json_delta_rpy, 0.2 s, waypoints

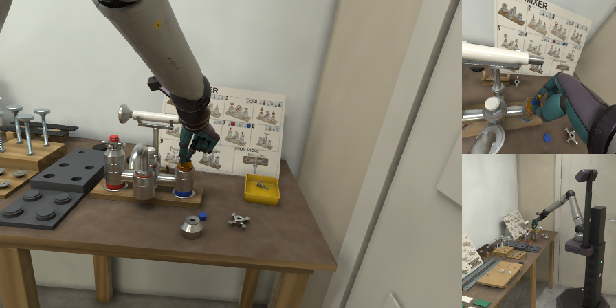R 645 -12 130, 9 30 -95, 98 -17 4, 7, tips 14 29 124, 16 59 126, 6 44 66, -10 41 58, -21 40 53. Base. Camera 35 -284 407, 90 23 -36, 29 -95 12

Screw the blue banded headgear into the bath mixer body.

{"arm": {"position": {"x": -2.5, "y": 1.3, "z": -2.0}, "rotation": {"roll": 0.0, "pitch": 0.1, "yaw": -16.5}, "grip": 0.00, "thumb": {"thumb_x": 3.5, "thumb_y": 12.4, "thumb_z": -3.0}, "index": {"index_x": 2.0, "index_y": -14.3, "index_z": -5.2}, "middle": {"middle_x": 0.0, "middle_y": 0.0, "middle_z": -3.0}, "ring": {"ring_x": 0.0, "ring_y": 1.0, "ring_z": -2.0}, "little": {"little_x": 0.1, "little_y": 0.7, "little_z": -1.0}}, "base": {"forward": -0.2, "left": -0.7, "turn_left": 0.0}}
